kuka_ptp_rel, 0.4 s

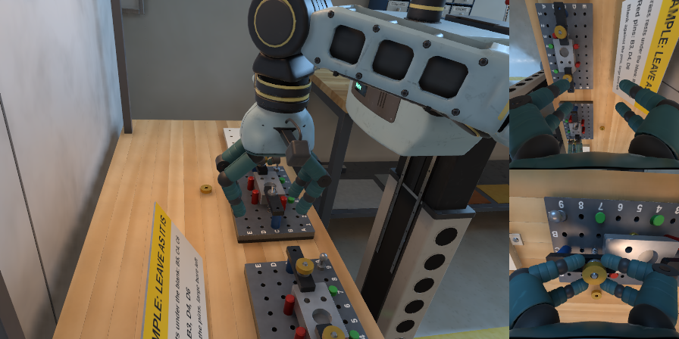R joints 42 41 -63 133 -122 107 166, 312 -111 72, 0 0 -100, -5 100 0, 17, tips 19 -18 109, 19 16 109, -19 15 109, -19 -15 109. L joints 122 73 -108 118 -76 97 44, 403 300 251, 0 0 -100, 100 -1 0, 64, tips 19 40 124, 19 -39 124, -19 -40 124, -19 40 124. Torso joints 739. Base. Camera 513 667 516, -20 -84 -50, -98 18 9

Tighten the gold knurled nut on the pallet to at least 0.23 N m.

R: PTP_REL {A1 0.87, A2 0.32, A3 -0.84, A4 -0.04, A5 0.48, A6 -0.57, A7 -5.59}
R: GRIP(16.8)
R: SET_thumb({thumb_x 0.0, thumb_y 3.2, thumb_z 0.0})
R: SET_index({index_x 0.0, index_y -1.6, index_z 0.1})
R: SET_middle({middle_x 0.0, middle_y -1.4, middle_z 0.2})
R: SET_ring({ring_x 0.0, ring_y 2.6, ring_z 0.1})
L: GRIP(63.7)
